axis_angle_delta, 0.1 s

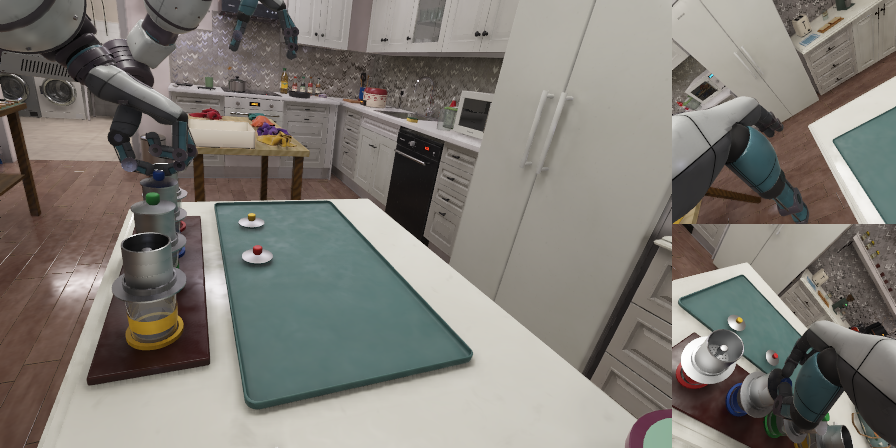R 579 -149 158, 4 -25 -97, 100 -4 5, 3, tips 24 40 134, 27 71 136, 9 55 84. L 818 189 384, 0 0 -100, -100 0 0, 119, tips 22 14 152, 30 -130 154, 6 -130 154. Camera 607 -798 353, 39 83 -39, 92 -38 11

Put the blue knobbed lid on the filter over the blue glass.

right position: 0.0 0.0 -0.2; gripper: 0.3; thumb: 0.0 -0.1 0.0; index: 0.0 0.1 0.0; middle: 0.0 0.0 -0.1
left position: 0.0 0.0 0.0
